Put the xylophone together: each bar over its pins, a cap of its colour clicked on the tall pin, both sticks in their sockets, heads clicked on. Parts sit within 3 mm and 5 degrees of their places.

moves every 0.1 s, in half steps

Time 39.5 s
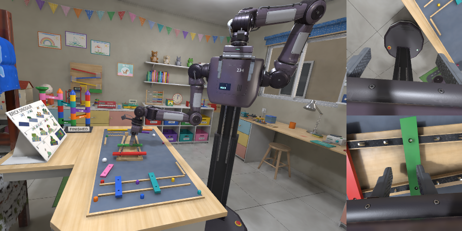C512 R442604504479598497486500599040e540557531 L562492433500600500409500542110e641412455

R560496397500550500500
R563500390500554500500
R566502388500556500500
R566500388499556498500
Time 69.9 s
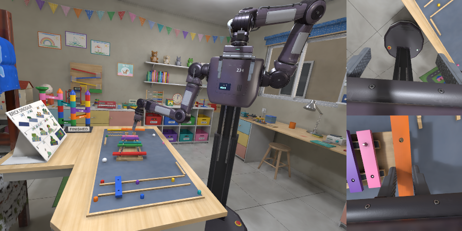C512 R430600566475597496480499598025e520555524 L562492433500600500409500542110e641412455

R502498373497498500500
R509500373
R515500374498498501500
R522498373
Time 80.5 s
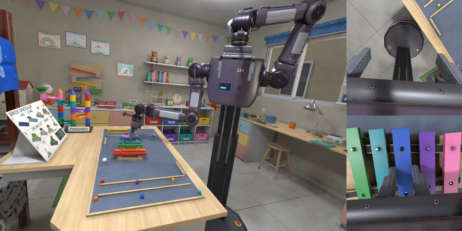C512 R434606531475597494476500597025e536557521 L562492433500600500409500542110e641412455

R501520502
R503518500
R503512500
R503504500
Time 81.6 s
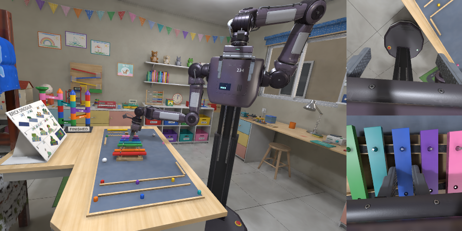C512 R434609531475597493476501597025e537557522 L562492433500600500409500542110e641412455

hold
hold
R503488500
R501472502
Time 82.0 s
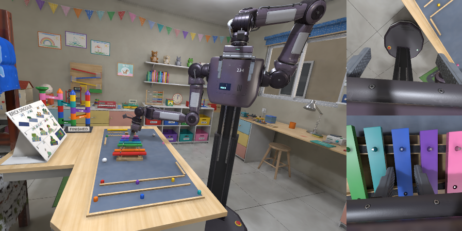C512 R433609531475597494476500597033e537557522 L562492433500600500409500542110e641412455

R492466526
R474472569500502500500
R463482603
R453488618500502500500
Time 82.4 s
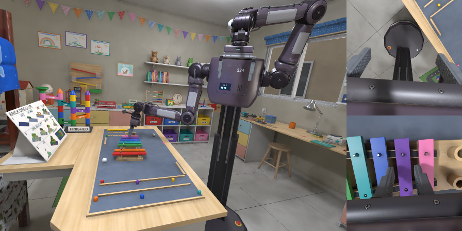C512 R428603545475597494477500597033e528556522 L562492433500600500409500542110e641412455

R454490622500504500500
R455490624500504500500
R456490618
R458490614501504502500
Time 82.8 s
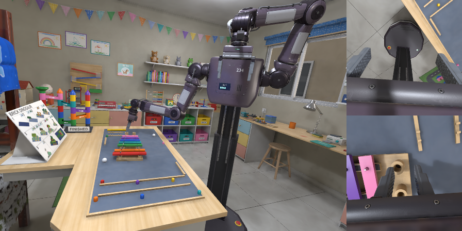C512 R417602571475597494479501598033e510552532 L562492433500600500409500542110e641412455

R467490595
R478492564
R489496536
hold
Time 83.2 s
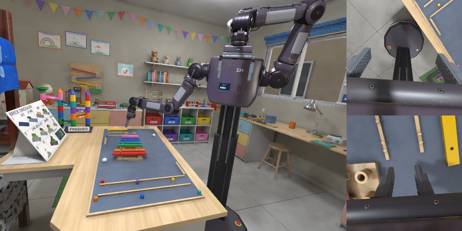C512 R411601586474597494481501598033e501547541 L562492433500600500409500542110e641412455

R502496503
hold
hold
hold
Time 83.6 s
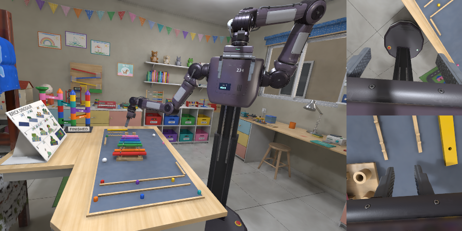C512 R411600587474596495481500598033e501547541 L562492433500600500409500542110e641412455

hold
R501500502
hold
hold
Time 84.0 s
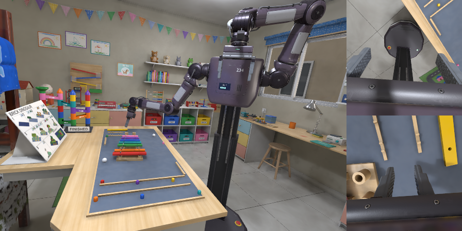C512 R411601587474597495481500598033e501547542 L562492433500600500409500542110e641412455

hold
B497498501
B490492506
B479483512
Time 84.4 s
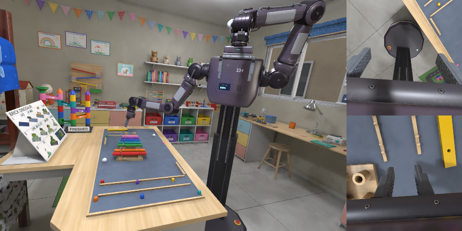C512 R410600587474596495480500598033e501547543 L563493435500600501409500541110e641412457

B468474518
R500502510499500498500 B460467522
B456464524
B454463525
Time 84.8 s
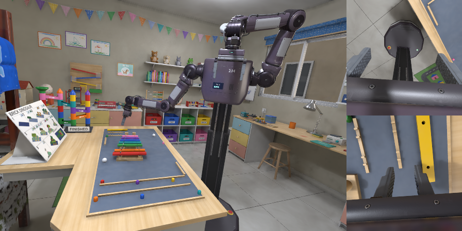C512 R399601598475597493473501596033e493547558 L562492457500600500406500534110e640412481

B456464525
B461467523
B468474519
B477482513
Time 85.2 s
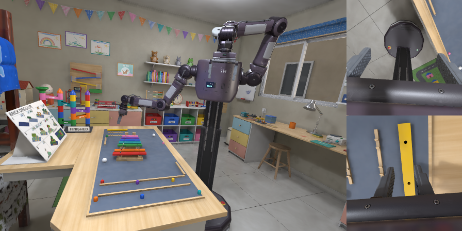C512 R389601605476597491467501594033e485547572 L560492476500600500404500528110e636412506

B488490507
hold
hold
hold
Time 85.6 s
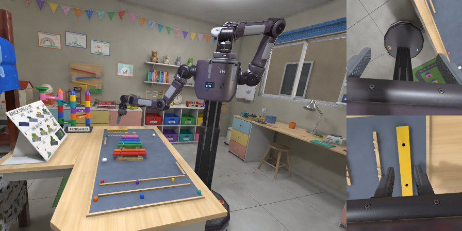C512 R388600605476597491466500594033e484547575 L561492476500600500404500527110e636412510

R500500500
hold
hold
hold
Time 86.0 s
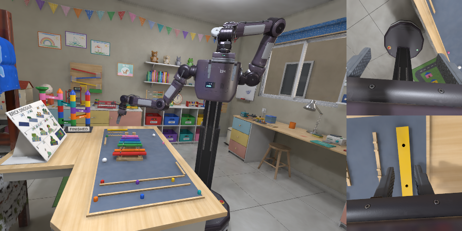C512 R387601606476597491466500594033e484547575 L560492477500600500404500528110e635412510

hold
hold
hold
R504514502500500500507
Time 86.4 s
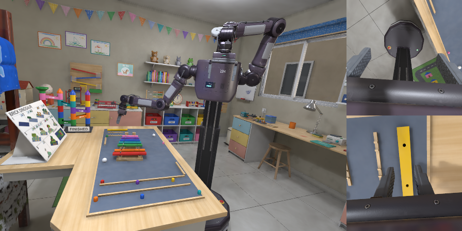C512 R388601605476597491466500594033e484547575 L561492476500600500404500527110e635412510

R505532504
R505550504
R505560504
R506552501
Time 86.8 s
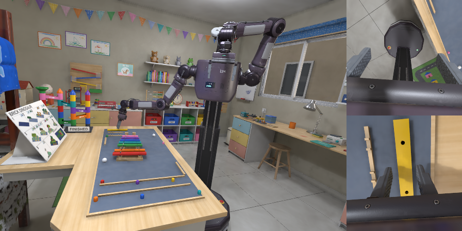C512 R388613606476597491466500594040e484547577 L560492477500600500404500528110e635412510

R504536499
R503516500
R502502503
hold
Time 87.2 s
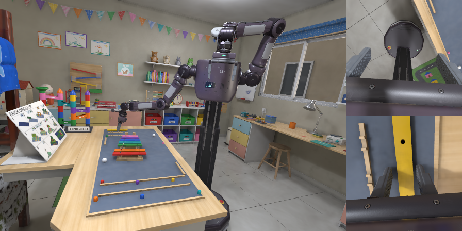C512 R389616606476597491466500594040e484547578 L560492477500600500404500527110e635412510

hold
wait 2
R503498500501502502460
hold
hold
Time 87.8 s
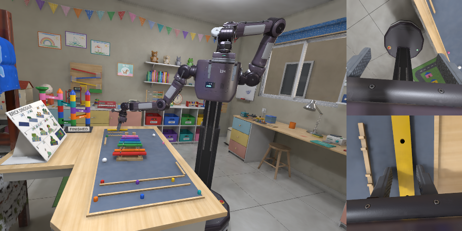C512 R389617606476597492467499594040e485547578 L560492477500600500404500527110e635412510

hold
hold
hold
R501488502
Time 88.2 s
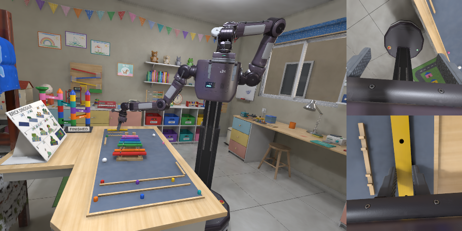C512 R389616606475597492467499594025e485547578 L560492477500600500404500527110e635412510

R501472502
R507452492
R515428476
R527430450
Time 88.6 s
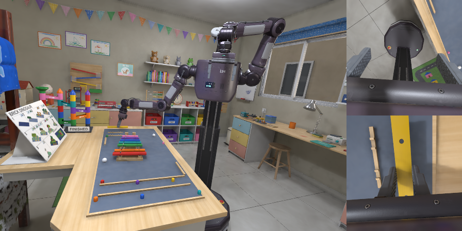C512 R390606603475597492467499594025e487549574 L560492477500600500404500528110e635412510

R543452418499502498500
R555476396499504498500
R559492388
R559498386498502501500
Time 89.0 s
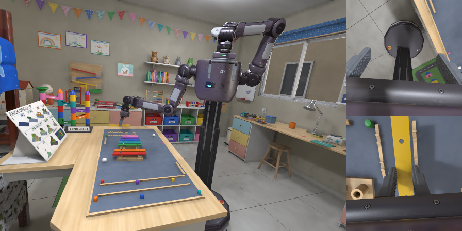C512 R400600583476597493469499595025e501554564 L561492476500600500404500527110e635412510

R559500386498504501500
R559500388
R559500388499502498500
R557498390499502498500
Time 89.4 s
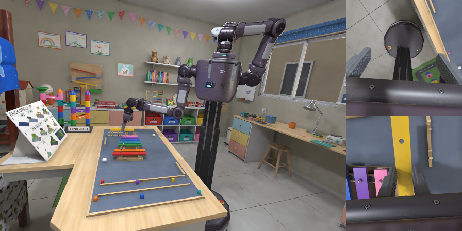C512 R413600557475597493471499596025e517557562 L561492477500600500404500527110e635412510

R557498390497504500500
R559500388
R559500388500502500500
R557498390500502500500
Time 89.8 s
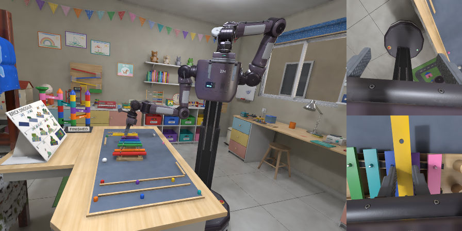C512 R426600532475597494474499597025e523557571 L561492476500600500404500527110e635412510

R559498388499502498500
R558498391497502500500
R555502396500502500500
R545504416500502500500
